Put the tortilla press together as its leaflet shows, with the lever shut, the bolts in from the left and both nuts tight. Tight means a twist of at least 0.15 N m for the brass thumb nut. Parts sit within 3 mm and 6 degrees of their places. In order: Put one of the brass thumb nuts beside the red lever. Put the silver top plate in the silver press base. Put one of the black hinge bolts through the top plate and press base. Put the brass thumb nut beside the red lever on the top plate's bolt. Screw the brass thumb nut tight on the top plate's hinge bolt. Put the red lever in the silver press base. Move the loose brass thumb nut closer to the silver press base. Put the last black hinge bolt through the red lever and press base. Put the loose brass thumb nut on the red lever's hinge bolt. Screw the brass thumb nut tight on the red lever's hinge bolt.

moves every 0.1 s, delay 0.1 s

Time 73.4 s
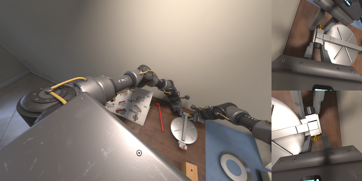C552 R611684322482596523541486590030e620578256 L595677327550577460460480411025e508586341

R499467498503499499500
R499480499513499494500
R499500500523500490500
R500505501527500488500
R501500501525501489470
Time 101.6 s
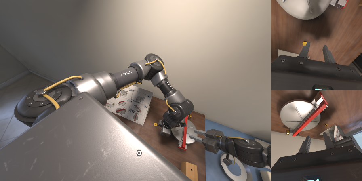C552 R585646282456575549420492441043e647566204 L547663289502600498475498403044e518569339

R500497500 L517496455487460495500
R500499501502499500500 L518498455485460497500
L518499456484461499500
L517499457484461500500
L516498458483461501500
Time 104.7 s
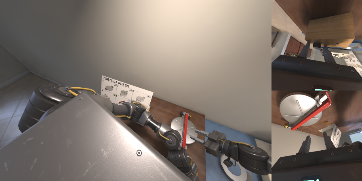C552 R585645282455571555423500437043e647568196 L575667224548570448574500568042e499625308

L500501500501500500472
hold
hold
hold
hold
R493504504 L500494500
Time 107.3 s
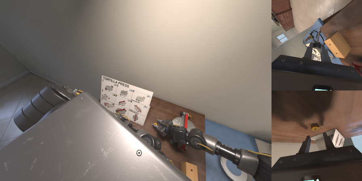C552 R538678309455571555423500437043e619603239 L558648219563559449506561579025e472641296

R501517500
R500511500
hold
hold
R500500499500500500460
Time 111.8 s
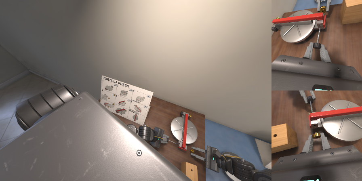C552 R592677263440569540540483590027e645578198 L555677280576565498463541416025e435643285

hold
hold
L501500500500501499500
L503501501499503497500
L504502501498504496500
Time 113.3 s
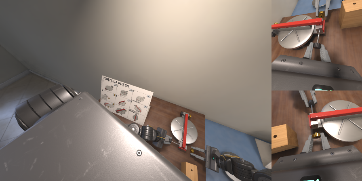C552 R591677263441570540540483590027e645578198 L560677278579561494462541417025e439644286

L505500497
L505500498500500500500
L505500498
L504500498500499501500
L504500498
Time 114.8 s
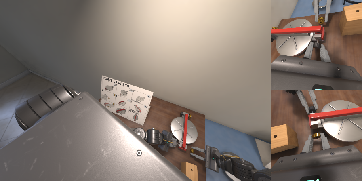C552 R591677263441570540540483590027e645578198 L568677275578563496463541417025e447645281

L504500498500499501500e506501499
L505500498e507501497
L505500497500499501500
L504500497
L505500498
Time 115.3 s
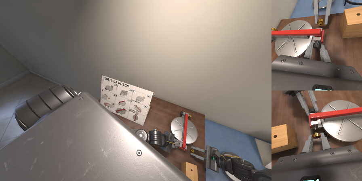C552 R591677263441570540540483590027e645578198 L570676273577564498464541416025e450645280

L504500499
hold
L500500500
hold
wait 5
R498499501
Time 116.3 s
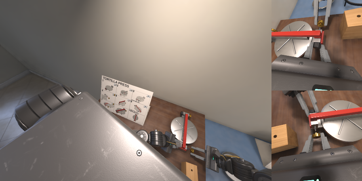C552 R591677263441570540540483590027e645578198 L571676273577564498463541416025e451645279

R496499502500500501500
R495499502
R495500502
R495500502
R495500502
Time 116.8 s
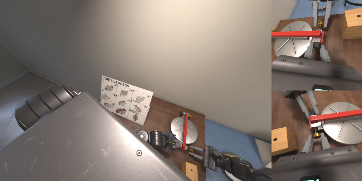C552 R589677264440569540540483590027e645578199 L571676273577564498463541416025e451645279

R496500502
R496500502
R495500502
R495500502
R496500502
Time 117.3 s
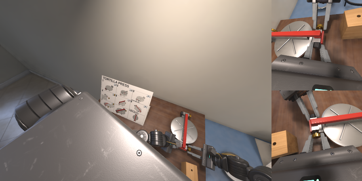C552 R587677266440569540540483590027e644579200 L571676273577564498463541416025e451645279

R496500501
hold
hold
hold
R498500500495500503500
R498500500488500506500
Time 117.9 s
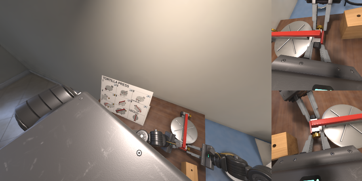C552 R586677266440569540540483590027e644580201 L571676273577564498463541416025e451645279

R498500500482500508500
R498500500479500509514 L501500500500500500500
R498500500484500507503
R499499501492500504500
R500499500497500501500 L500500500
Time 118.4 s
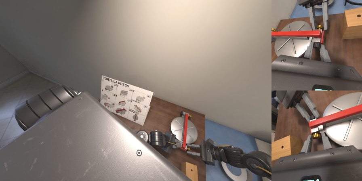C552 R585677265431570519540514591040e643578211 L571676273577564498463541416025e451645279

R500500499499500499500
R501500499497499493500
R502499499494497485500
R501498500491496478500e498484524
R501498499489495473500
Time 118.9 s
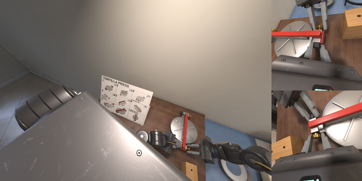C552 R585677266438577513540517590030e643575216 L571676273577564498463541416025e451645279

R502498499491496474500e491489535
R502497500493497480500e490496529
R500496498496498489500
R498498496
R498516493
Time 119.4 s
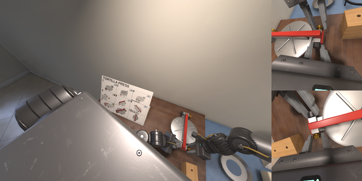C552 R586675265471596498540514591030e640570230 L571676273577564498463541416025e452645279

R497532493
R499527498
R502509505
R504484509
R503466507
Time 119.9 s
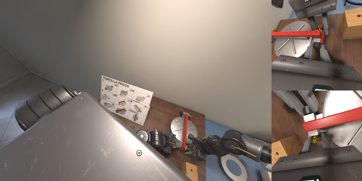C552 R586684265471596498540514591031e637577231 L571676273577564498463541416025e451645279

R500472501
R496491495
R496517492
R497534493
R499528498
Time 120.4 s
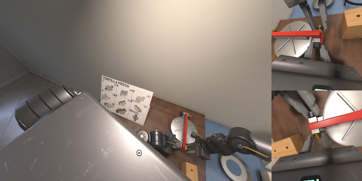C552 R586677264471596499540513591031e639572230 L571676273576564497463541417025e452645279

R502509505
R504483509
R503466507
R500472501
R496492495
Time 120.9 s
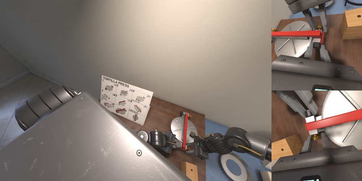C552 R587677266471596498540514591031e639572231 L571676273577564498464541416025e451645279

R496517492
R497533493
R500527498
R502509505
R503484508e502485506
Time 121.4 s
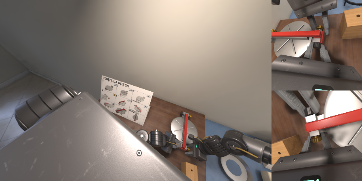C552 R585684264471596498540514591030e637578230 L571676273577564497463541417025e451645279

R502466507
R500472501
R497491495
R496516492
R497533493
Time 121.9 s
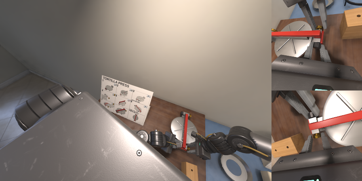C552 R586675265471596498540514591030e639571230 L571676273577564498463541416025e452645279

R500527498
R503509505
R503483509
R502466507
R500472501
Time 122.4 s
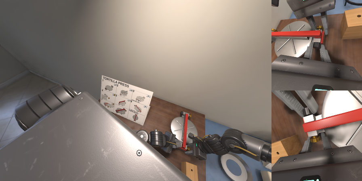C552 R586681265471596498540514591031e638575231 L571676273577564498464541416025e451645279

R497491495
R496517492
R497534493
R499528498
R502508505
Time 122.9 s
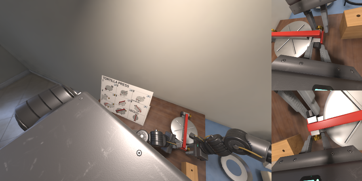C552 R585681264471596498540514591031e638576230 L571676273576564497463541417025e451645279

R503483508e502484506
R503466507
R500473501
R497492494
R496517492
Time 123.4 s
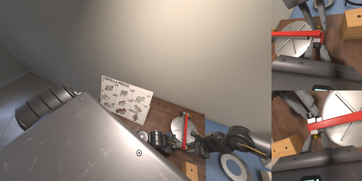C552 R586675266471596498540514591030e639571231 L571676273577564498464541416025e452645279

R497533493
R499527498
R502509505
R504484508
R503466507
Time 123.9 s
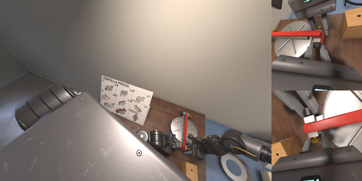C552 R585684265471596498540514591031e637577231 L571676273577564498463541416025e451645279

R501473504
R499490500
R499499498
hold
R500500499
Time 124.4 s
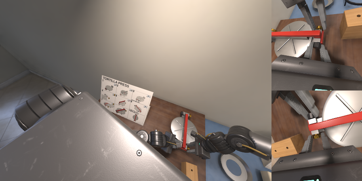C552 R586675266471596498540514591030e639571230 L571676273577564498463541416025e451645279

hold
hold
R499499498
R498501495
R498517494
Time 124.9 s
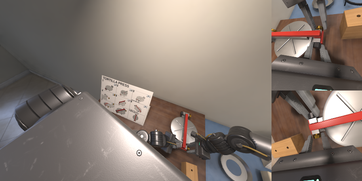C552 R585675265471596498540514591031e639571230 L571676273577564497463541417025e451645279

R497533493
R499528498
R502510505
R503483509
R502466508e506474503
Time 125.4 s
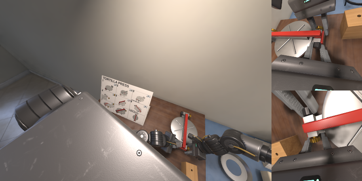C552 R586683265471596498540514591031e637578231 L571676273577564498464541416025e451645279

R500472502
R497491495
R496517491
R497534493
R500527498
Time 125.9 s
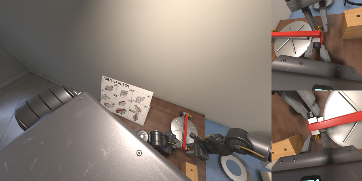C552 R585680264471596499540513591031e639573230 L571676272577564497463541417025e451645279

R503508505
R503483508
R502466508
R500472502
R497491495
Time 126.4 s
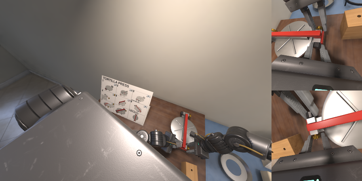C552 R586676266471596498540514591031e638573231 L571676273577564498464541416025e451645279

R496516491
R497534492
R499528497
R501512503
R502485508e501486508
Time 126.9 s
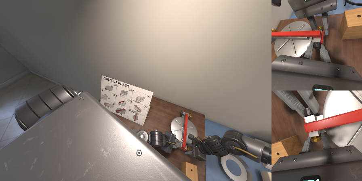C552 R585684265471596499540513591030e637578229 L571676273577564498463541416025e451645279

R502468508501500499500
R501478504509500496500
R499497500516500493469
R499504498512500495500
hold
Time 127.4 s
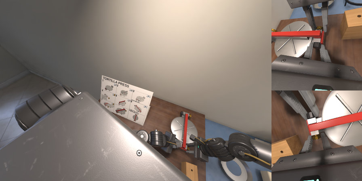C552 R586677266478597512540498591028e640574226 L571676273577564498464541416025e452645279

R500501499
hold
R499501498494500503500
R499501498488500505500
R499501497484500507500
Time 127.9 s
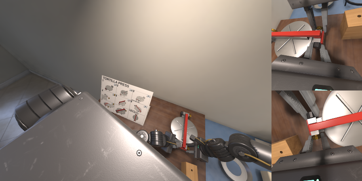C552 R586678266475597508540503592027e640574226 L571676273577564498464541416025e451645279

R499500497484500507500
R499499497487500505500
R499499498490500504500
R500499498494500502500
hold
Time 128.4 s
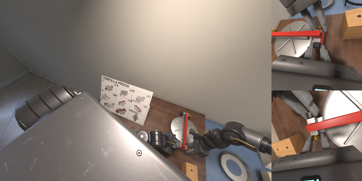C552 R585678265465593486539528588027e636573235 L571676273577564498464541416025e451645279

hold
R500499498493500503500
R499499497487500506500
R499499498486500506500
R499500498488500504500
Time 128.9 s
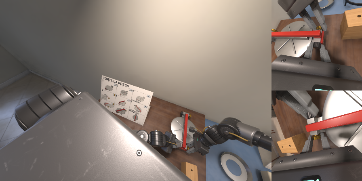C552 R585678265460588475537541584027e633574239 L571676273577564498464541416025e451645279

R499500498492500503500
R499499499495500502500
hold
hold
R499500499500500500514
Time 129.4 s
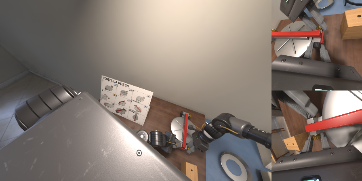C552 R585677264457583465535551579027e629575246 L571676273577564498464541416025e451645279

R499500499500500500503
R500500499501500500500
R501501501510500496500
R501501502520500491500
R501500502524500489500
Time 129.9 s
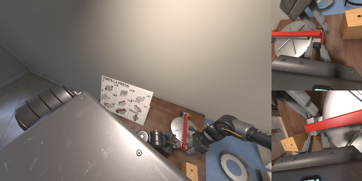C552 R585678264460588473536542583030e631575243 L571676273577564498464541416025e452645278

R501498502523500490500e518494468
R500492500515500494500
R498490497
R497509494
R497529493
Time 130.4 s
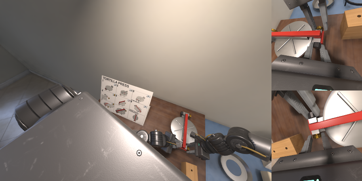C552 R585676265472596499540513591031e639572230 L571676273577564498463541416025e451645279

R499528497
R502512503
R503485507
R502466507
R500470502
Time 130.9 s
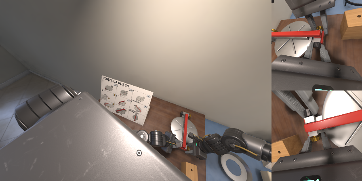C552 R586680266471596498539514591031e637576231 L571676273577564498464541416025e451645279

R497489494
R496516491
R496533491e493523501
R499530496e492518506
R501514502
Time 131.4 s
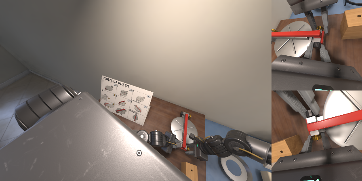C552 R585682265472596501540511591031e639575229 L571676273577564498463541416025e451645279

R502485507
R502468507501500499500
R501479504509500496500
R499499500515500494469
R499505498511501495500
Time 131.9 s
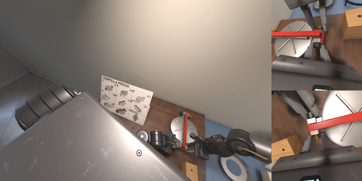C552 R586677266475597507540504592030e639573229 L571676273577564498464541416025e452645279

R499502498504501498500
hold
R499500499499500501500
R499500498494500503500
R498501498488500505500
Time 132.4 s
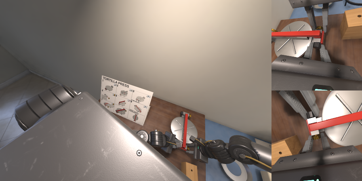C552 R586678266477597512540498591027e640575224 L571676273577564498464541416025e451645279

R498501497484500507500
R498500497484500507500
R499499497486500506500
R499499498490500504500
R499499498495500502500
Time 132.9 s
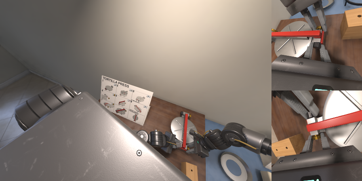C552 R585678265466593487539526588027e636574234 L571676273577564498464541416025e451645279

hold
hold
R499500498493500503500
R499500497487500506500
R498499497486500506500
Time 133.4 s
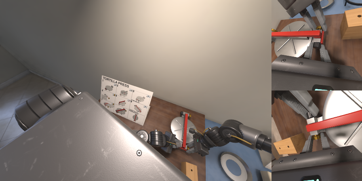C552 R585678265463591480538535586027e635574237 L571676273577564498464541416025e451645279

R499499498488500505500
R499499498491500503500
R499499498495500502500
R499499499497500501500
hold
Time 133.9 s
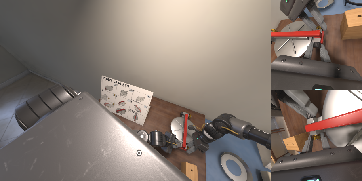C552 R585678264457583466535551579027e629576245 L571676273577564498464541416025e451645279

R499500499
hold
R499500499500500500515 L499500499500500500515
R499500499500500500511 L499500500500500500513
R499500500 L500500500
L500499500
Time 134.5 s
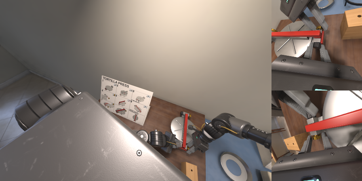C552 R585678264456583465535552578041e629576246 L571676273577564498464541416028e451645279

R501499502 L500498501
R502497502 L498498501
R504493503 L495496500
R508485506 L488490500
R512476507 L481483501
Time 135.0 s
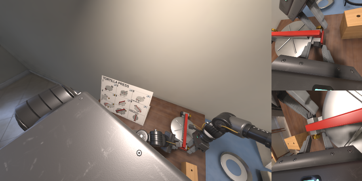C552 R586676265457583465535552578038e629575246 L570675273577564498464541416038e450645279

R514468502 L475475502
R516463495 L471469504e476498508
R516463486 L471467505e478497513
R514466480 L474468506
R510474482e513479482 L481476505
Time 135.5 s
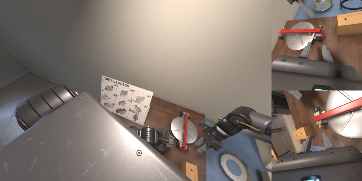C552 R594659264457583465535551579038e636562241 L557662275577564498464541416038e439644282

R506483488e507483489 L488485503
R502492494e503493494 L495493502
Re501499498 L499497501
hold
hold
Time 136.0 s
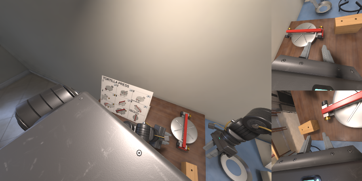C552 R597651258457583465535551578038e640555234 L551654276577564498464541416038e436643287

hold
R500500500
hold
hold
hold
